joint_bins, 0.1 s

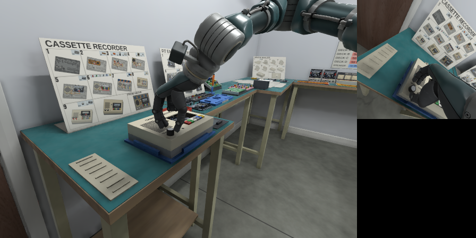R joints 114 34 -113 127 62 -70 96, 467 -14 89, -1 0 -100, 100 8 -1, 28, tips 15 26 124, 24 68 125, 6 68 125, -10 42 63, -22 40 57. Torso joints 555. Base. Camera 180 279 253, 62 -70 -34, -74 -67 3

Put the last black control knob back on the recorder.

132 139 126 128 131 132 117 74 128 128 128 128 128 128 128 128 128 128 128 128 128 128 128 128 128 128 128
